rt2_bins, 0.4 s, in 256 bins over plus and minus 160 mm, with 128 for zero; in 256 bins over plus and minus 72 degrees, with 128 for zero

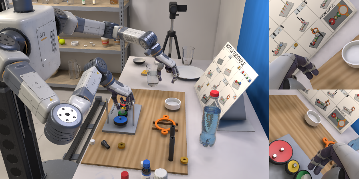R 438 -18 81, 0 0 -100, 95 31 0, 22, tips 15 29 124, 24 66 125, 6 65 125, -10 40 66, -22 39 60. L 620 238 102, 0 0 -100, -99 10 0, 50, tips 15 -14 124, 24 -80 125, 7 -80 126, -10 -40 66, -21 -39 60. Camera 632 -1004 689, -13 88 -46, 99 14 0

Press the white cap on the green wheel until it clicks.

0 128 128 120 128 128 128 195 128 127 128 128 128 128 128 128 128 128 128 128 128 128 128 128 128 128 128 128 128 120 128 128 128 128 128 128 128 128 128 128 128 128 128 128 128
